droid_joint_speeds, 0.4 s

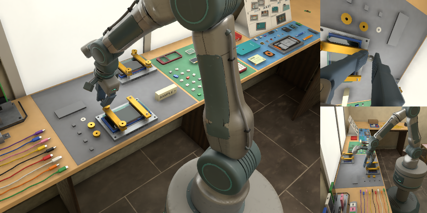R joints 12 16 120 -6 29 107, 522 -115 81, 25 -10 -96, 88 -39 27, 16. Torso joints 38. Base. Camera 22 474 760, 30 -67 -68, -88 -47 6

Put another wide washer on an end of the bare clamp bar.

[0.41, -0.09, 0.14, 0.23, -0.06, -0.60, 0.84, 0.000, 0.000, 0.000, 0.000]
